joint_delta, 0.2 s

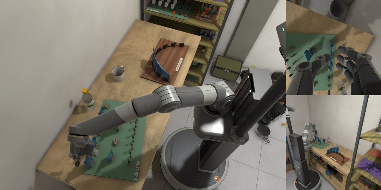R joints -35 55 -11 53 -16 77 4, 724 364 193, 13 0 -99, 99 2 13, 22, tips 0 -24 176, 30 22 178, 0 21 178, -30 21 178. Torso joints 859. Base. Camera 361 697 1338, 9 -55 -83, -99 -15 0

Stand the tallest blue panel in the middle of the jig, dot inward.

R499505502515508475510492t500504500i500495499m500496500r500496500 B500500500
